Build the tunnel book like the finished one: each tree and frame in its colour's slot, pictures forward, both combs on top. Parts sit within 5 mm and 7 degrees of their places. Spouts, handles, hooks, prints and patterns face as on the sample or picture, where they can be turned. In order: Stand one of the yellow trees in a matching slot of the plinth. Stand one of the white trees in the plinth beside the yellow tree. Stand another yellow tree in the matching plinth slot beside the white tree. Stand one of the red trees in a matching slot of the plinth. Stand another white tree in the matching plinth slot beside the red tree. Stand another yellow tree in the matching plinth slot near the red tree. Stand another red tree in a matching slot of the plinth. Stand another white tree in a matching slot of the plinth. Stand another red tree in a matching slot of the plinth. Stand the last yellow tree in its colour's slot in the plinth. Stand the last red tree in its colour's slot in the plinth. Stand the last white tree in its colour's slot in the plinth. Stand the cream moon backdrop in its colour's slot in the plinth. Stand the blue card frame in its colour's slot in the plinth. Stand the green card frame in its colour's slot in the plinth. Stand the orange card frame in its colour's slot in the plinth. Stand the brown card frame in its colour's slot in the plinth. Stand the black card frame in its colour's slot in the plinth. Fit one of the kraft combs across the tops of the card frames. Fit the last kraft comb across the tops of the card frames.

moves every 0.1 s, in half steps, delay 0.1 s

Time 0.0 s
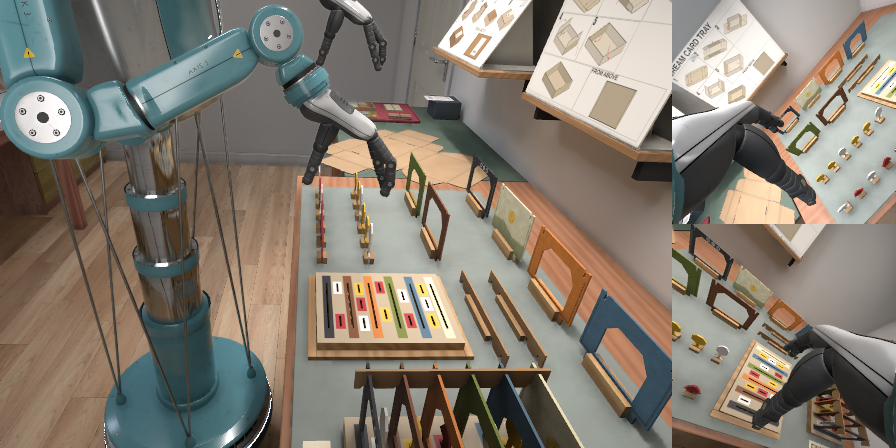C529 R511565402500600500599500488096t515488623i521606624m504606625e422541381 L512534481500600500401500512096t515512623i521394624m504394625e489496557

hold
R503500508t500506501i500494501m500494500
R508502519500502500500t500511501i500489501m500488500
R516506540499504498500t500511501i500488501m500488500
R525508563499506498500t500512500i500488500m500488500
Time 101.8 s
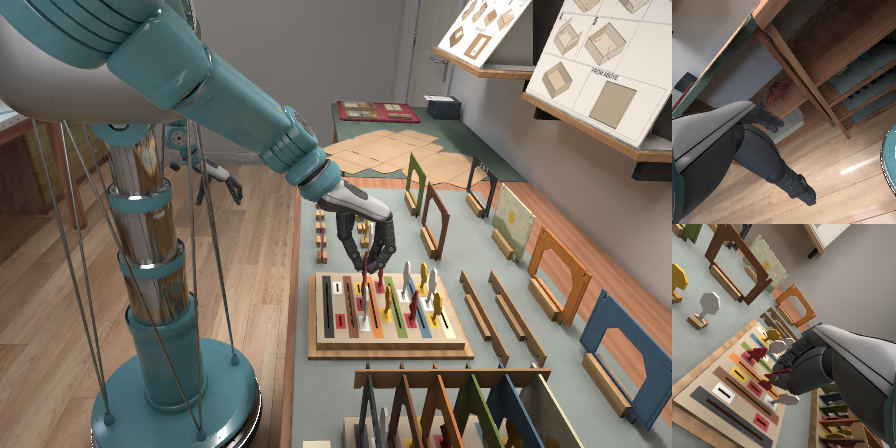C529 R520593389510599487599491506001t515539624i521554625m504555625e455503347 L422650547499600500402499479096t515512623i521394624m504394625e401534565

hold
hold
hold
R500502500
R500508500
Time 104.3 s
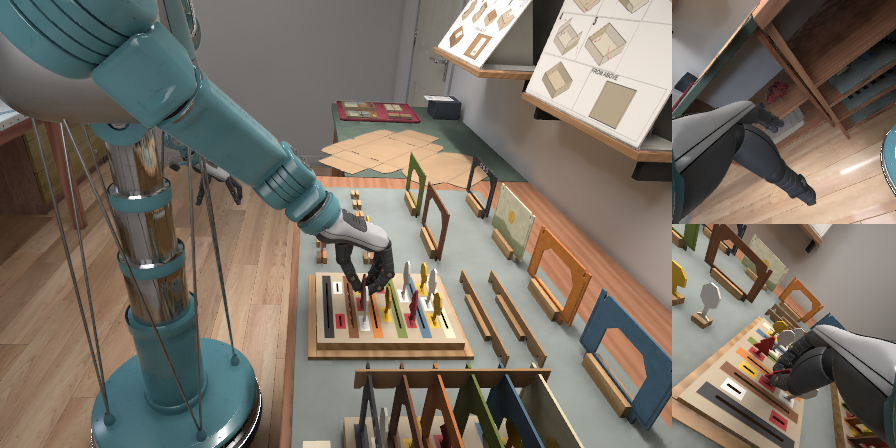C529 R520601387510599502599490504003t515538624i521555625m504556625e453506347 L422650547499600500402499479096t515512623i521394624m504394625e401534564

Rt500495500i500505500m500505500
hold
Ri500504500
Rt500498500i500502500
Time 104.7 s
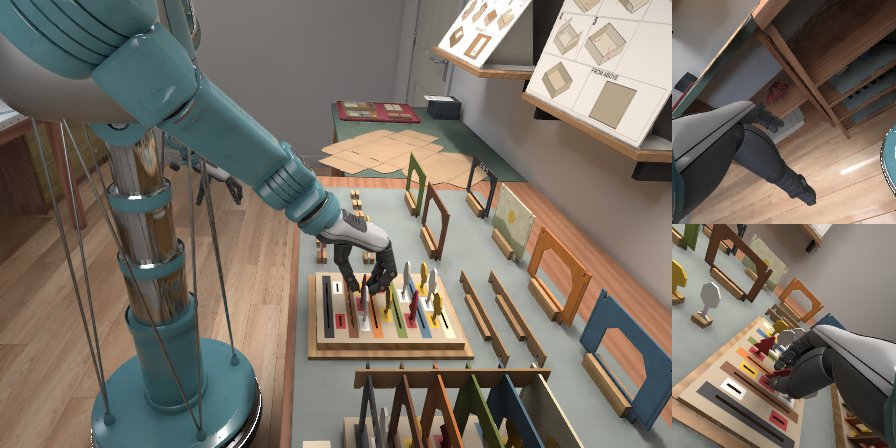C529 R520601387510599502599490504012t515533624i521560625m504561625e453506347 L422650547499600500402499479096t515512623i521394624m504394625e401534564

R500498500
R500488500
R501472504
R503454522
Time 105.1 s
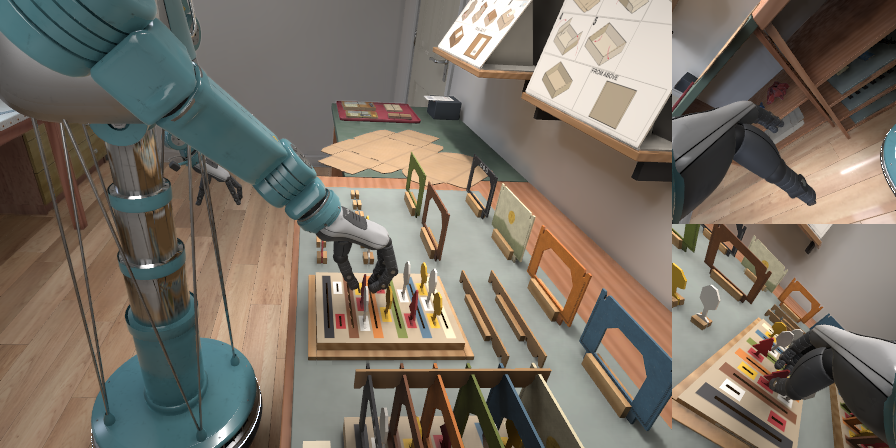C529 R520599387510599502599490504014t515532624i521562625m504561625e453505347 L422650547499600500402499479096t515512623i521394624m504394625e401534564

R505446545
R509464575498500501500
R509486599498500504500e537532538
R510498611e542542551
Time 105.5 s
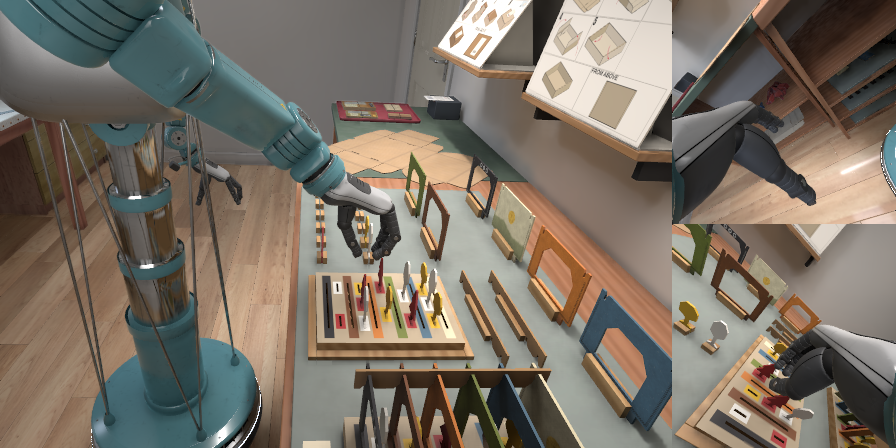C529 R521591399509600502599491504014t515532624i521562625m504561625e455503347 L422650547499600500402499479096t515512623i521394624m504394625e401534564

R512500610
R512500610500500503500
R511500608
R512502602498498501500
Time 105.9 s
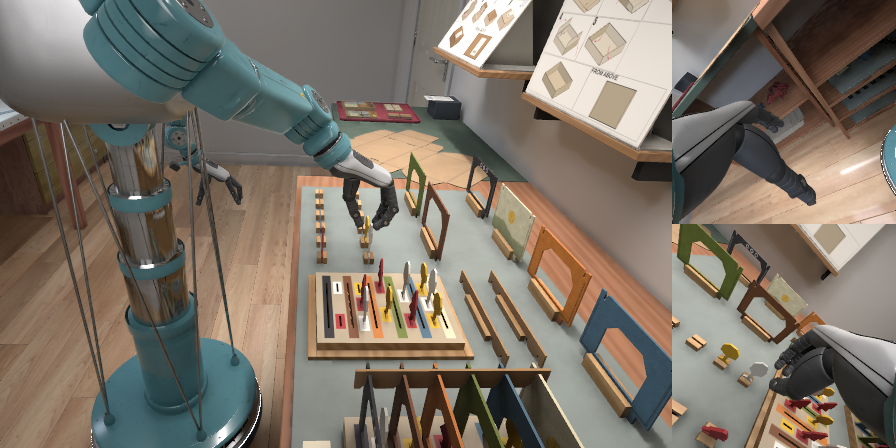C529 R523591422507600501600493504014t515532624i521562625m504561625e463513359 L422650547499600500402499479096t515512623i521394624m504394625e401534565

R509506592498498501500e531530571
R508512563
R503518532
R501512512500500500500
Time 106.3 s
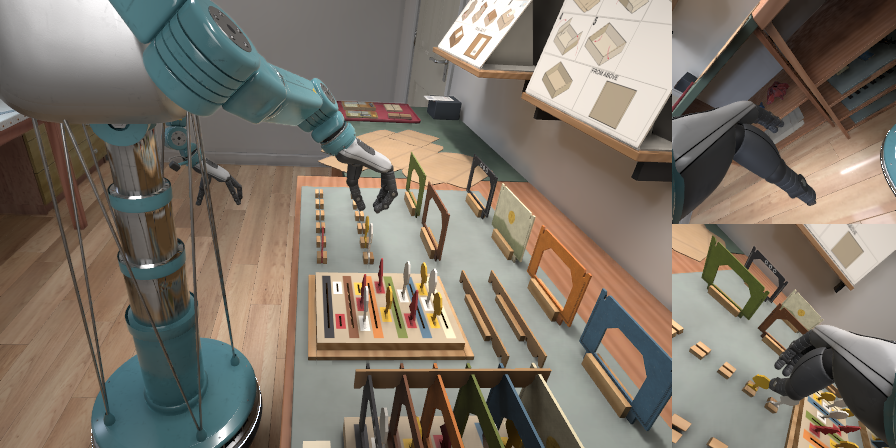C529 R525593439506600500600494505014t515532624i521562625m504561625e469519374 L422650547499600500402499479096t515512623i521394624m504394625e401534565

hold
R500500500
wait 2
R500506500
R500516500
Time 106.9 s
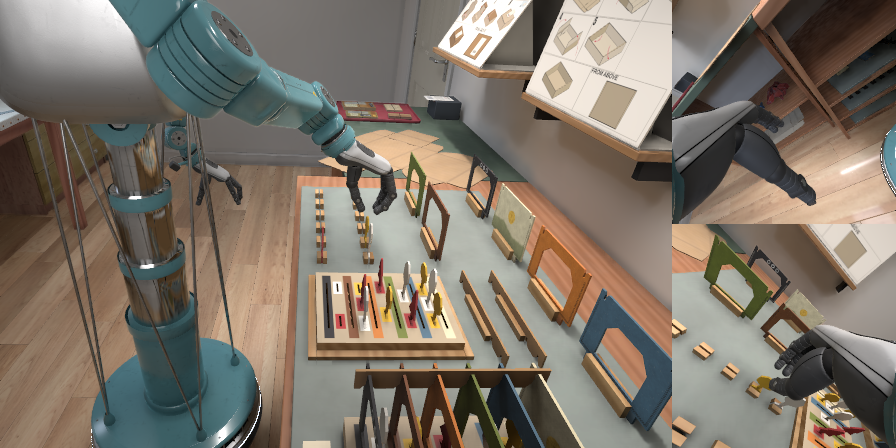C529 R525594440506600500600494505014t515532624i521562625m504561625e469521375 L422650547499600500402499479096t515512623i521394624m504394625e401534565

R501528502
R503534500
R502530499
R499520498
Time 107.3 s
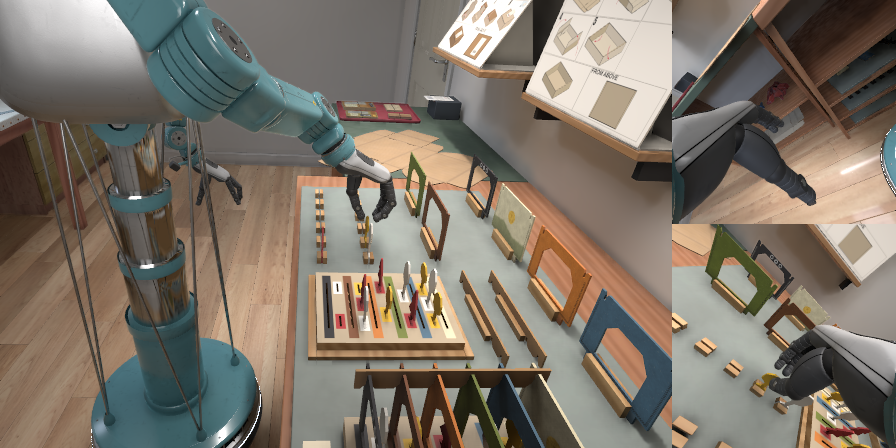C529 R526599440506600500600494505014t515532624i521562625m504561625e469523378 L422650547499600500402499479096t515512623i521394624m504394625e401534565

R500510500
hold
R500500500
Rt500503500i500498500m500498500
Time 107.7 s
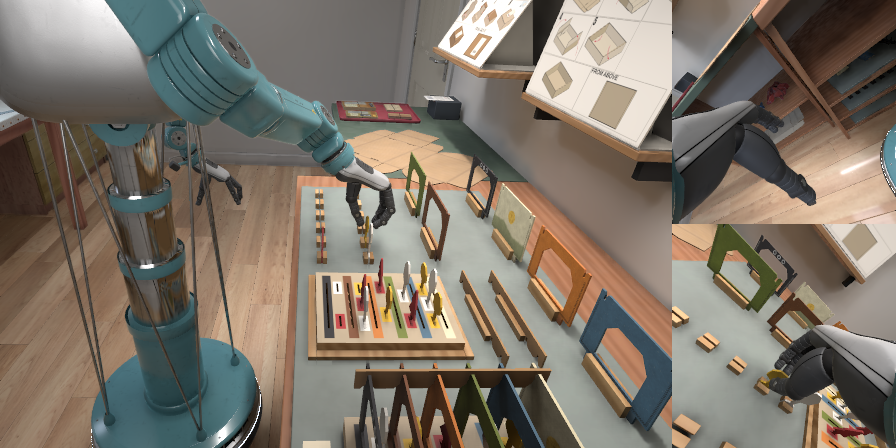C529 R525602440506600500600494505014t515532624i521562625m504561625e468524379 L422650547499600500402499479096t515512623i521394624m504394625e401534565

Rt500505500i500495500m500496500
hold
Rt500505500i500495500m500495500
Rt500504500i500495500m500495500
Rt500504500i500495500
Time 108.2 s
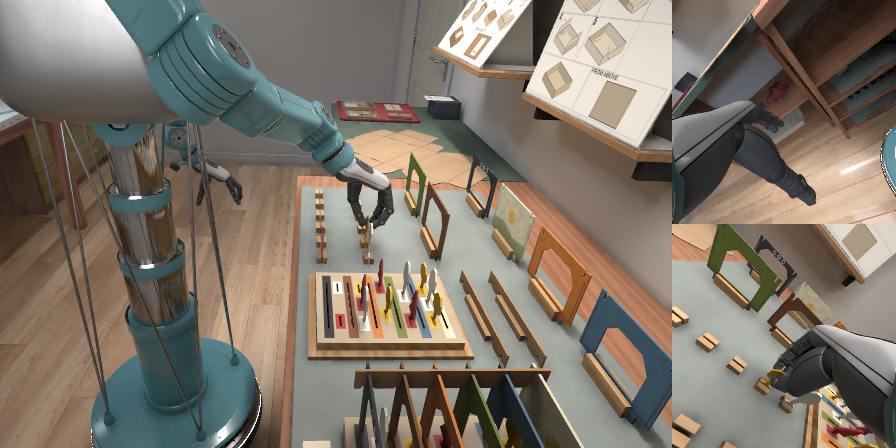C529 R525602440506600500600494505005t515537624i521557625m504557625e468524379 L422650547499600500402499479096t515512623i521394624m504394625e401534565

Rt500505500i500495500m500495500
Rt501503499i500498499m501500500
R500498500
R500494500
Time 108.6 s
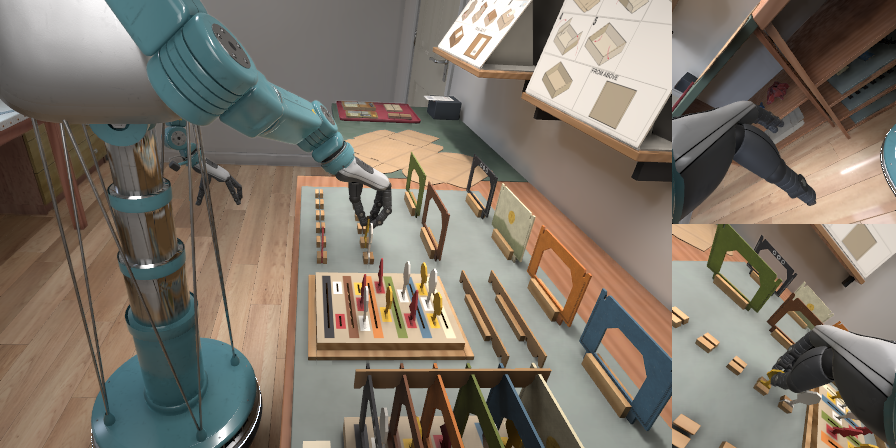C529 R525601440506600500600494505000t515539625i522553626m504554626e468524379 L422650547499600500402499479096t515512623i521394624m504394625e401534565

R500486500i499499499
R500474500
R500468500
R500472500
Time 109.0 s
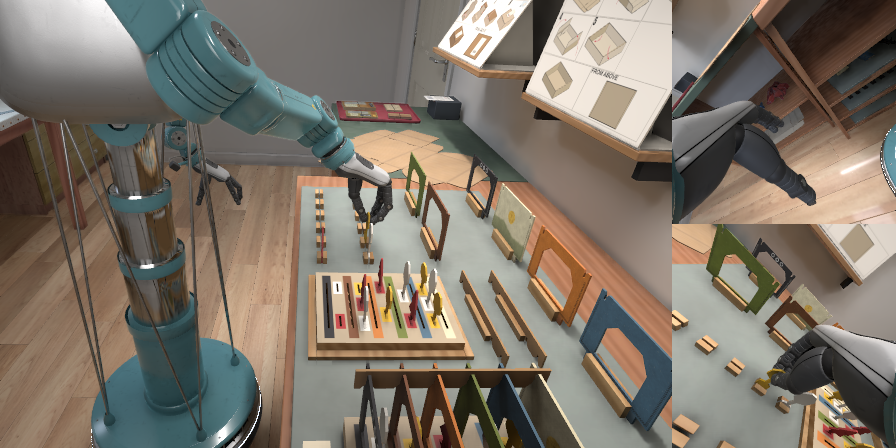C529 R525598440506600500600494505000t515539624i521554625m505555626e468523377 L422650547499600500402499479096t515512623i521394624m504394625e401534565

R500482500e508488494
R500490500
hold
hold
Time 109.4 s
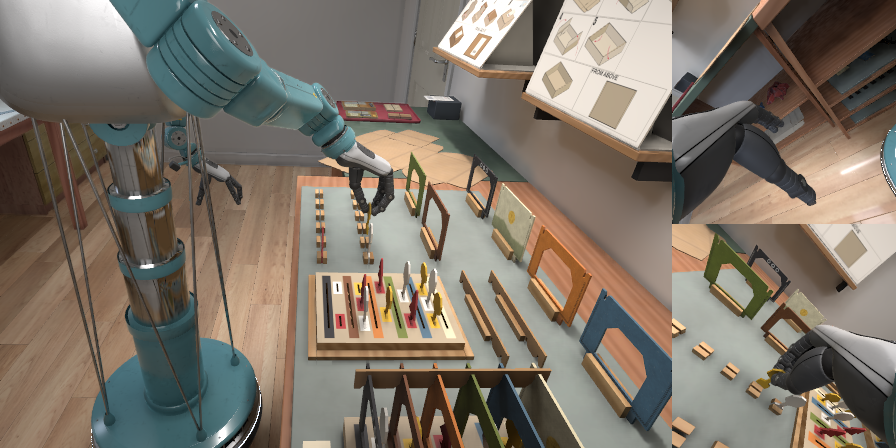C529 R525594440506600500600494505000t515539624i521554625m505555626e469520376 L422650547499600500402499479096t515512623i521394624m504394625e401534564

hold
R500488500
R500474500
R501448494
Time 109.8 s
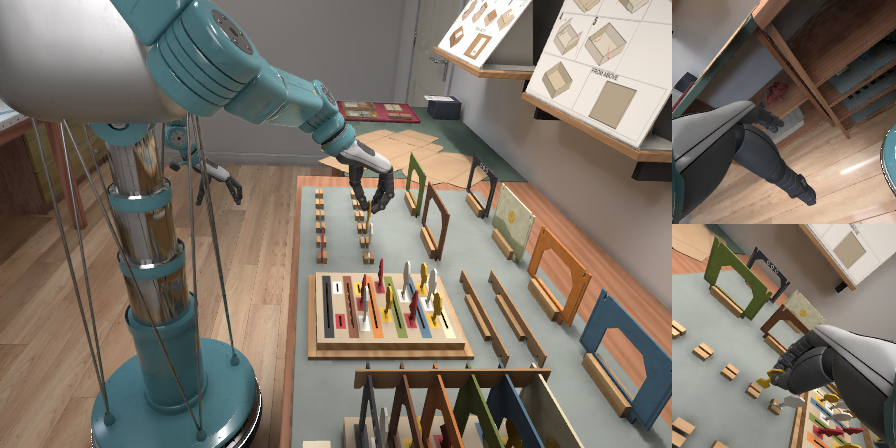C529 R525592440506600500600494505000t515539624i521554625m505555626e470520375 L422650547499600500402499479096t515512623i521394624m504394625e401534564

R500430486
R495428462494502499500
R489438437487502499500
R486462414484502499500e489456439
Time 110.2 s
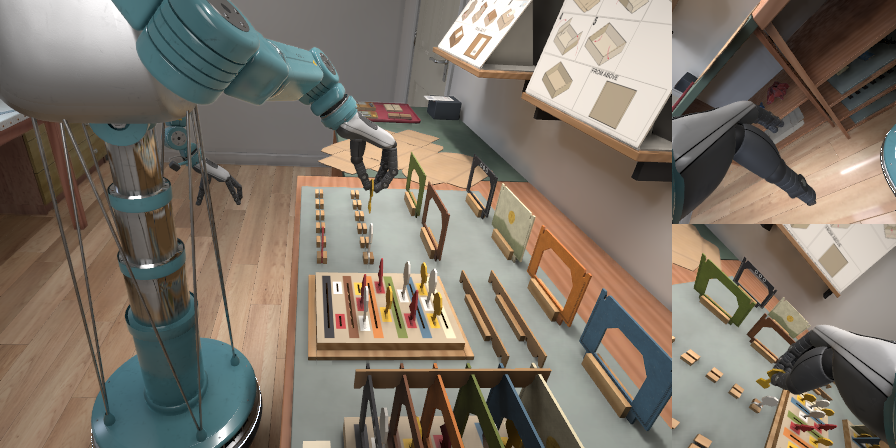C529 R525578434507600498600493505000t515539624i521554625m505555626e470515369 L422650547499600500402499479096t515512623i521394624m504394625e401534564

R485486403483502500500
R484500398483502500500
R484508401483500500500
R485530410484500499500
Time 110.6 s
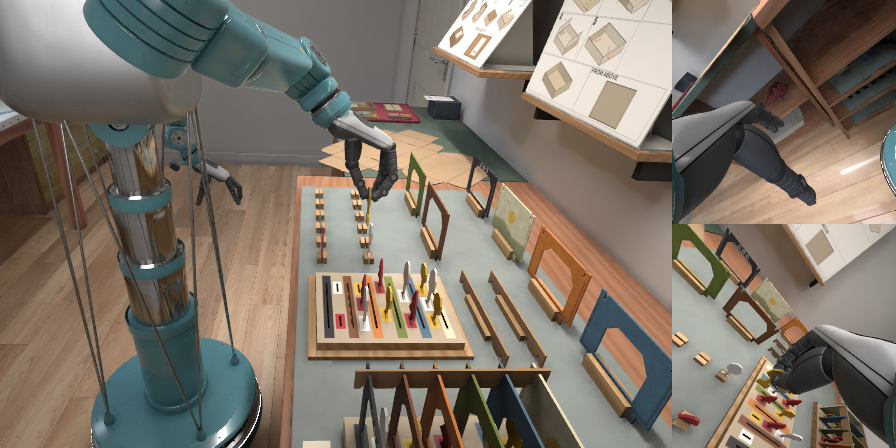C529 R521575413508599485600493504000t515539624i521554625m505555626e466506356 L422650547499600500402499479096t515512623i521394624m504394625e401534565

R488554425487502499500
R492572451492502499500 L500500500
R497576478497500500500
R498560494e503522518
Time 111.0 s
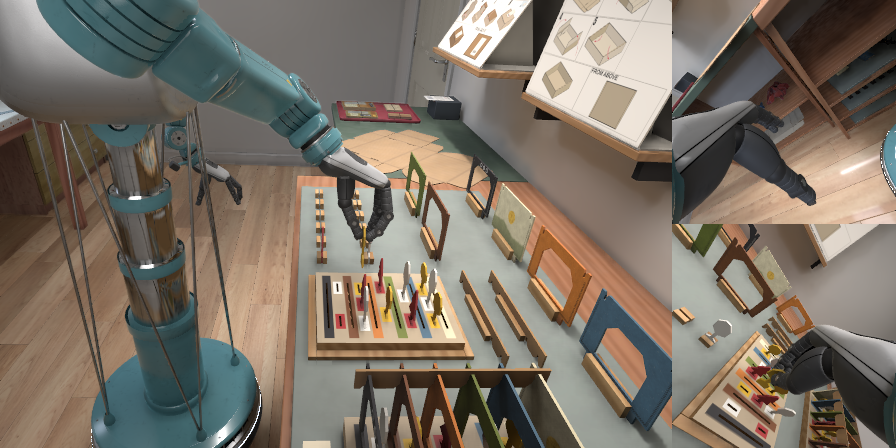C529 R519587399508597478600492504000t515539624i521554625m505555626e460506351 L422650547499600500402499479096t515512623i521394624m504394625e401534565

R500538500t499502499i500499500m500499499
R500518500
hold
hold
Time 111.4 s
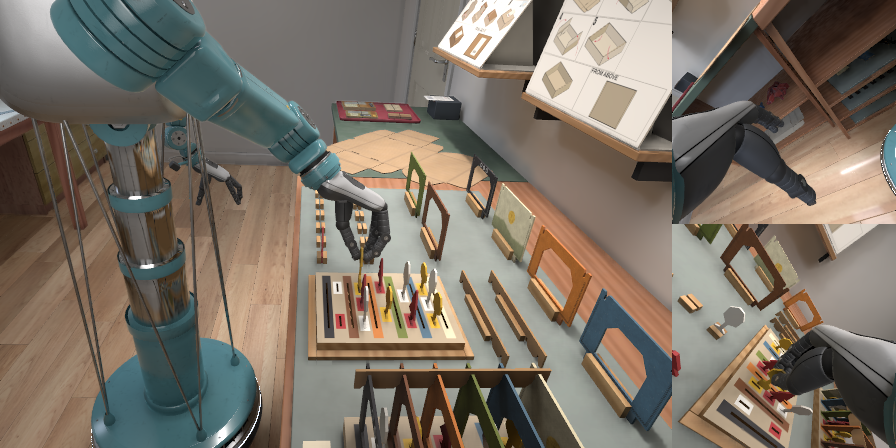C529 R519594399508597478600493505000t515539624i521555626m505555625e461509354 L422650547499600500402499479096t515512623i521394624m504394625e401534565

hold
R500498500507496500500
R500498497514492500500
R499500496512494499500
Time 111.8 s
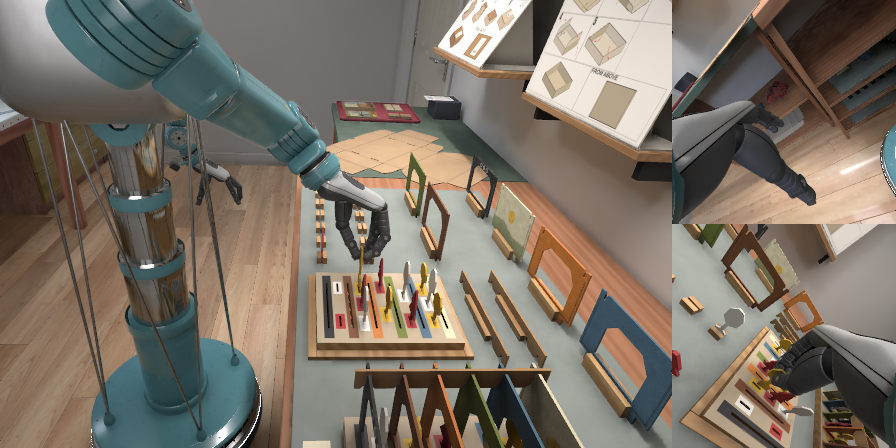C529 R519594399509598481600492506001t514539624i521554626m505555625e460509353 L422650547499600500402499479096t515512623i521394624m504394625e401534565

hold
R501500502
hold
hold
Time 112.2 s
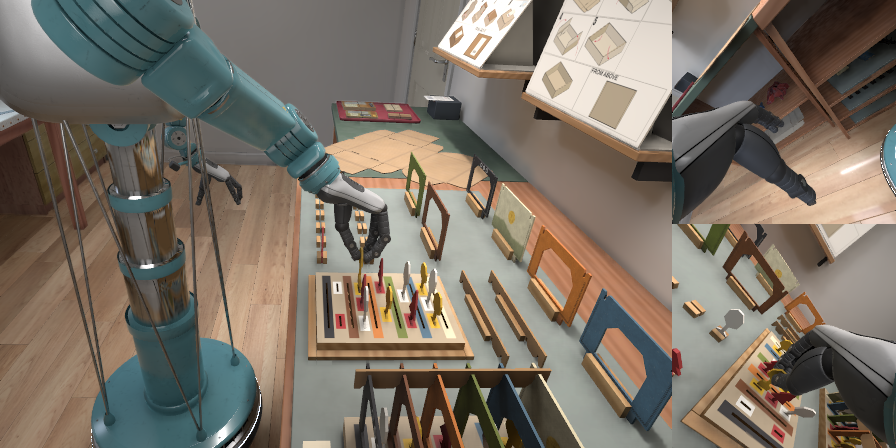C529 R519594399509598485599492508001t514539624i521554626m505555625e459507352 L422650547499600500402499479096t515512623i521394624m504394625e401534565

hold
R500504500t501502500
R500510500
R500512500
R501510502
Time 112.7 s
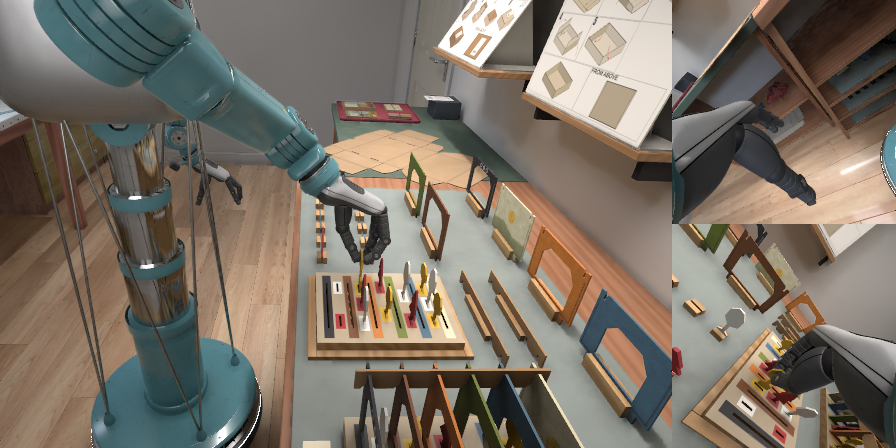C529 R519596399509598485599492508001t515539624i521555626m505555625e459508352 L422650547499600500402499479096t515512623i521394624m504394625e401534565

R501508502
R500508503502500499500
R499506496510500500500
R499506488518500502500
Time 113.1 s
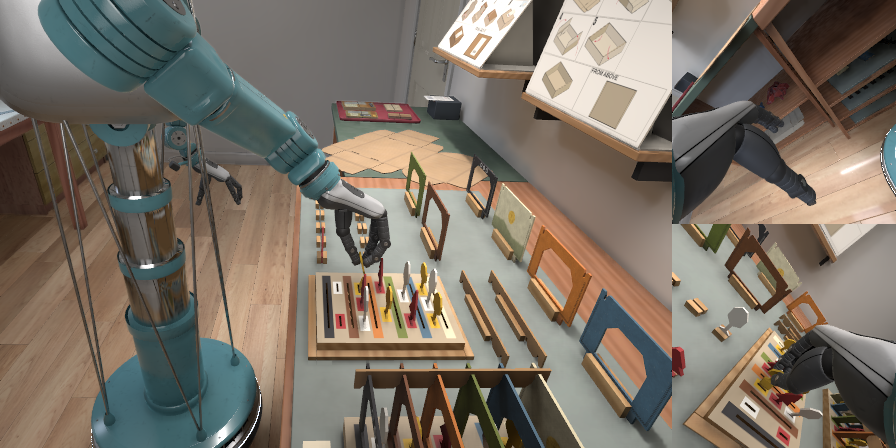C529 R519597399510599486599491508001t515539625i521555626m505554625e459509353 L422650547499600500402499479096t515512623i521394624m504394625e401534565

hold
hold
hold
R500494500
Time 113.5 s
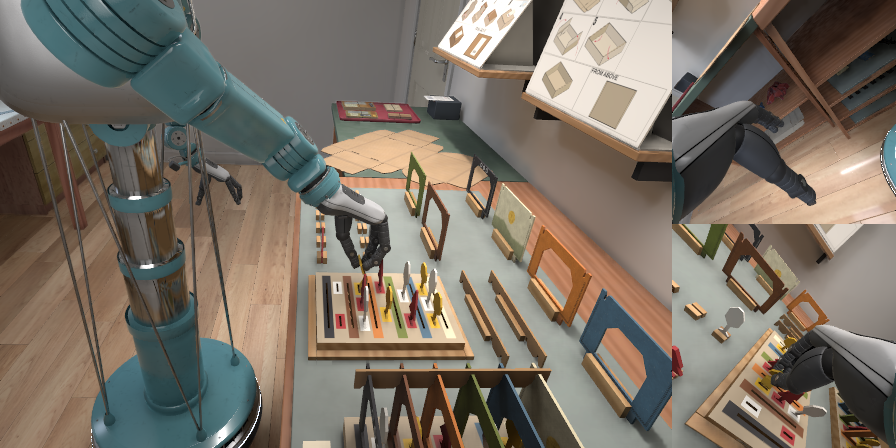C529 R519598398509599493599491507001t515539625i521555626m505554625e457508351 L422650547499600500402499479096t515512623i521394624m504394625e401534565

R500486497
R502484499
R501484502
hold
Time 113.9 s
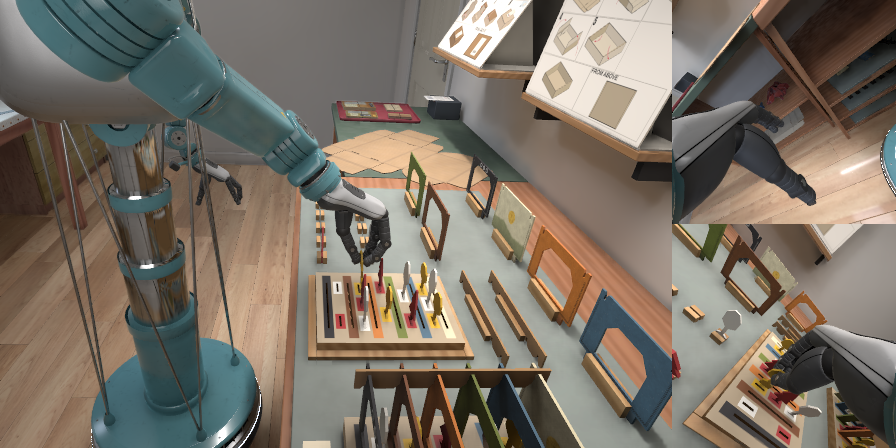C529 R519595398509599493599491507001t515539625i521555626m505555625e457506350 L422650547499600500402499479096t515512623i521394624m504394625e401534565

R500496500
hold
hold
R502500503494500509500
R502500506490500517500
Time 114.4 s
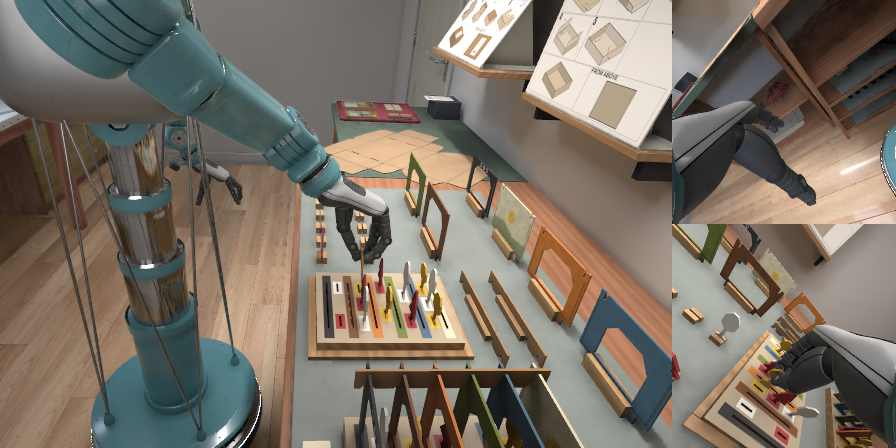C529 R519594398509599493599491507001t515539625i521555626m505555625e457506350 L422650547499600500402499479096t515512623i521394624m504394625e401534565

R502500506493500515500
hold
R500500500
hold
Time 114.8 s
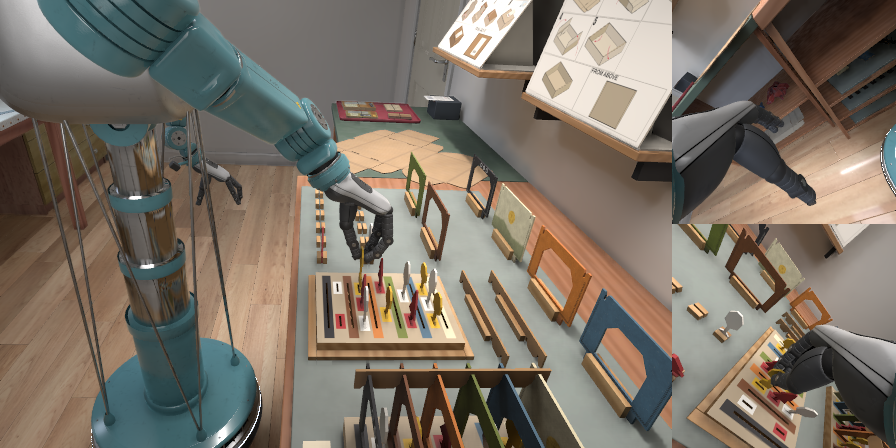C529 R520594399500599489600500507001t515539625i521555626m505555625e460505351 L422650547499600500402499479096t515512623i521394624m504394625e401534565

R500502500
R500506500
R500510500
R500512500
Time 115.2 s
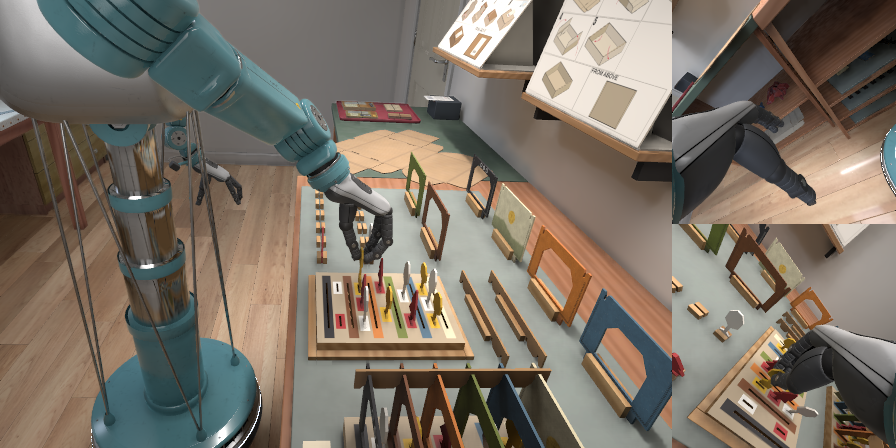C529 R519595399500599489600500507001t515539625i521555626m505555625e460506351 L422650547499600500402499479096t515512623i521394624m504394625e401534565

R500510500
R500508503
R500506503
R500504497509500499500
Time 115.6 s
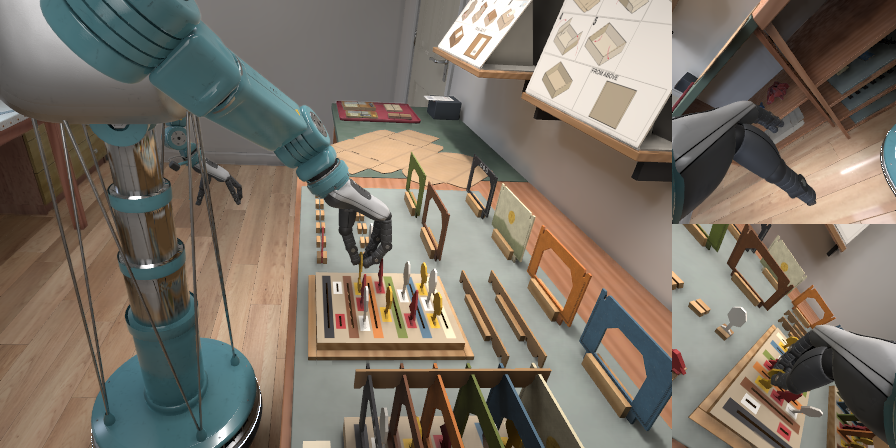C529 R519597399500599489600500507001t515539625i521555626m505555625e460507352 L422650547499600500402499479096t515512623i521394624m504394625e401534565

R500504490517500500500
R500502490513500501500
R499500496506500501500
R500500500
